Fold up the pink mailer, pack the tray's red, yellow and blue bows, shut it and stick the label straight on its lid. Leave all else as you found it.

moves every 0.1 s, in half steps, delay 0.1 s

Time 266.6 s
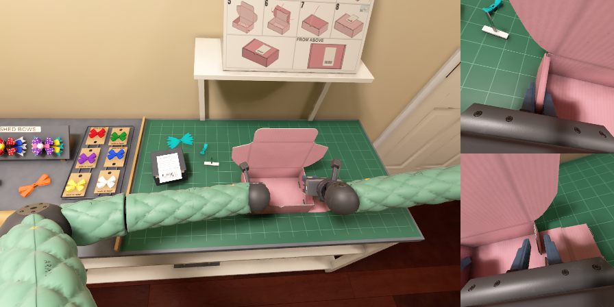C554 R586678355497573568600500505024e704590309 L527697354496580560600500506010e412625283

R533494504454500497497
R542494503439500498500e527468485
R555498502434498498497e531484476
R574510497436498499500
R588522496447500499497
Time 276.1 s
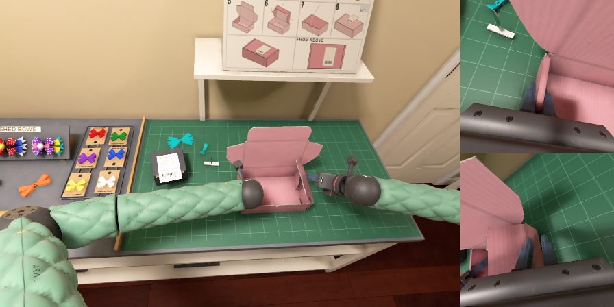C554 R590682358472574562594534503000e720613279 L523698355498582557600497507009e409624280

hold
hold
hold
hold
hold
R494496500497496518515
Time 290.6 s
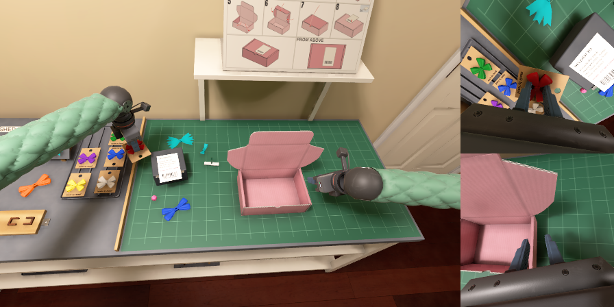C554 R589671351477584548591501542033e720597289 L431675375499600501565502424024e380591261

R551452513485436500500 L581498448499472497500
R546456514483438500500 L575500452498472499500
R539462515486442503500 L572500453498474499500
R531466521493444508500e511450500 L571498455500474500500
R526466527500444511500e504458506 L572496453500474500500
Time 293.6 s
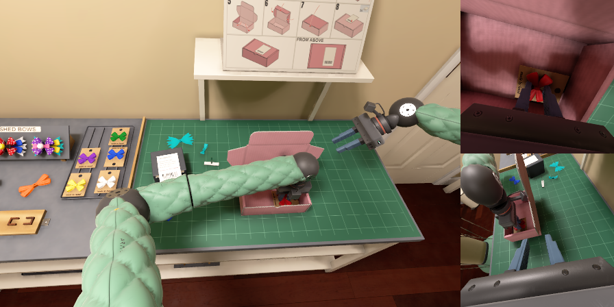C554 R602652371429570492493504600033e726582287 L565699342500600500600500508024e446637298

L498508499500500500508
hold
hold
hold
hold
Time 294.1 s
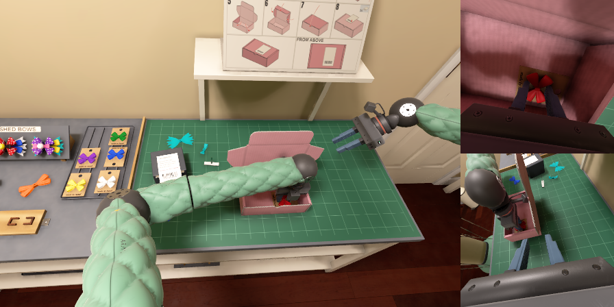C554 R602652371429570492493504600033e726583287 L565700342499600500600501508032e446637298

hold
hold
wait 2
R496496499 L496498499
hold
L496498499
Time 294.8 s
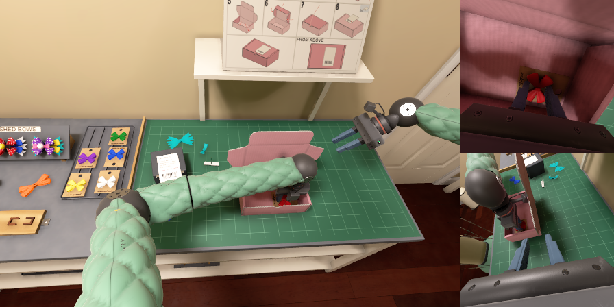C554 R601652371429570492493504600033e726583287 L564700342500600500600500508032e446637298

hold
hold
L499476497500500500505
L499454497
L498444499
L496438499
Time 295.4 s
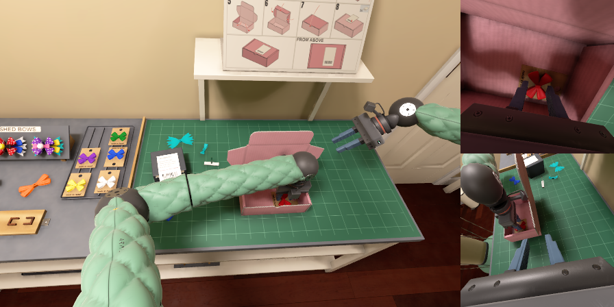C554 R601652371429570492493504600033e726582287 L564693342499600500600501508037e445635299

L490416498e492470520
L476402495500502500500e479460520
L442422495500506500500e450460502
L407460490500510500500e423466478
L380486489500514500500e400468459
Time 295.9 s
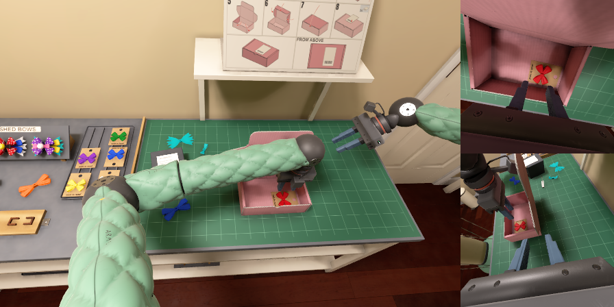C554 R601652371429570492493504600033e726583287 L553675341500600501600500504037e434626299

L367496489500516500500e394466446
L362502489500514500500e394464437
L363502487500514500500e399458435
L365502488500514500500e404456432
L366500491500516500500e410454428
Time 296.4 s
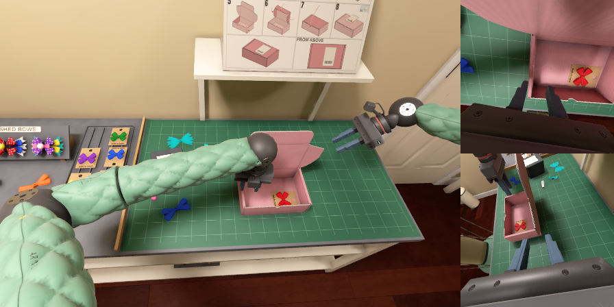C554 R601652371429570492493504600033e726583287 L521675339500600501600500491037e405615281

L365502493499518502500e417454427
L363502494499522502500e423448427
L363502500500530500500e431446430
L363500509500540500500e439446436
L364500513500546500500e448446441
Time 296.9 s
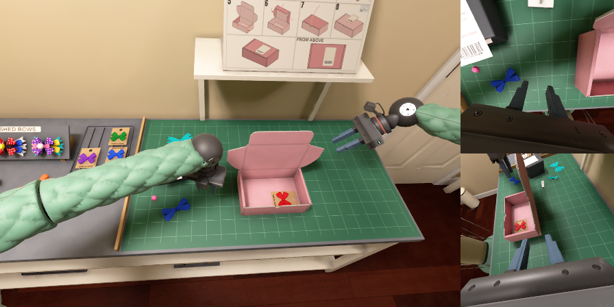C554 R601652371429570492493504600033e726583287 L486676338500600501595500470037e384601261

L366500514500548500500
L363500515499550502500
L368500513499548502500
L368500515500548500500
L368500515500550500500
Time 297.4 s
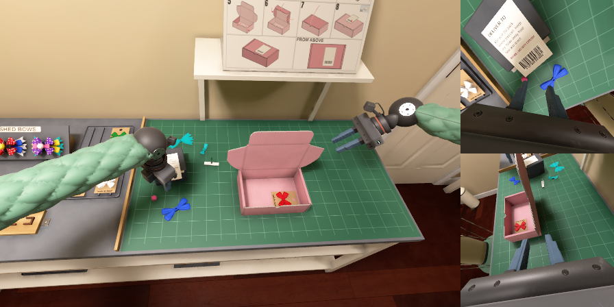C554 R601652371429570492493504600033e726583287 L446677342500600500570500429037e373588244

L368500515501550503500
L363500515501550503500e485470473
L369500516500548500500
L367498517500550500500
L370500514502548501500
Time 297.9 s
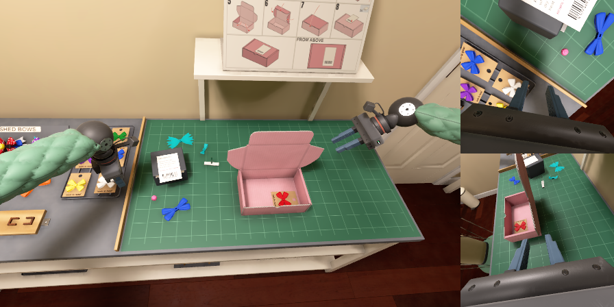C554 R601652371429570492493504600033e726583287 L414678346500600500537500407037e368580234

L366504512501546503500
L373516511501532503500
L380530509501522503500
L408532505
L439524502e507512520
